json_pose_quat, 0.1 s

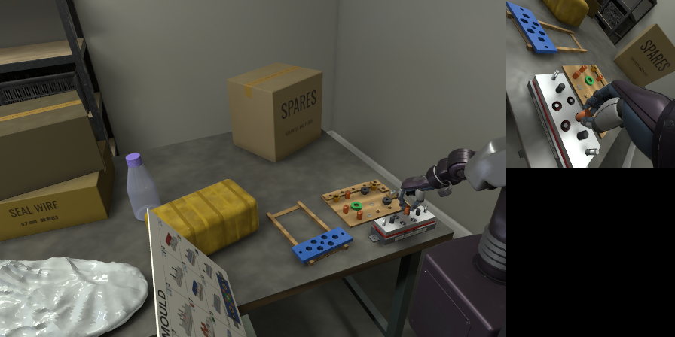R 485 -162 70, 3 2 -100, 79 61 3, 8, tips 12 29 104, 20 51 106, 5 49 105, -9 36 47, -18 35 42. Base. Camera -256 405 741, 84 -14 -52, -20 -98 -7
{"arm": {"position": [0.485, -0.162, 0.070], "rotation": [0.007, 0.443, 0.896, 0.016], "gripper": 0.008, "thumb": [0.012, 0.029, 0.104], "index": [0.020, 0.051, 0.106], "middle": [0.005, 0.049, 0.105], "ring": [-0.009, 0.036, 0.047], "little": [-0.018, 0.035, 0.042]}, "base": [0.000, 0.000, 0.000]}

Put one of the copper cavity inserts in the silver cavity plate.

{"arm": {"position": [0.484, -0.161, 0.074], "rotation": [0.008, 0.532, 0.846, 0.015], "gripper": 0.000, "thumb": [0.015, 0.046, 0.098], "index": [0.018, 0.038, 0.101], "middle": [0.005, 0.043, 0.102], "little": [-0.018, 0.035, 0.043]}}
